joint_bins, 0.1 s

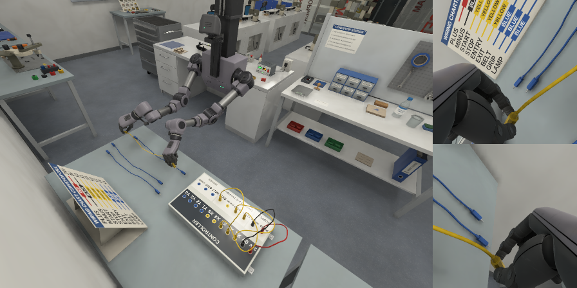R joints 52 -15 49 -49 -66 24, 743 -223 90, 7 -41 -91, 95 -26 19, 2, tips 13 34 124, 21 57 126, 5 44 66, -12 42 59, -27 39 54. L joints 48 -14 59 -40 -67 4, 730 221 90, 10 44 -89, -99 -4 -13, 1, tips 13 -34 124, 21 -57 125, 5 -44 65, -12 -42 58, -27 -38 53. Torso joints 338. Base. Camera 1174 815 936, -60 -42 -68, -62 78 6

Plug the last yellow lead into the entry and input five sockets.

134 129 131 139 122 131 0 128 128 128 128 128 128 128 128 128 128 128 128 128 128 128 134 131 134 147 118 122 1 128 127 128 128 129 127 128 128 127 128 128 128 128 127 127 128 128 128 128
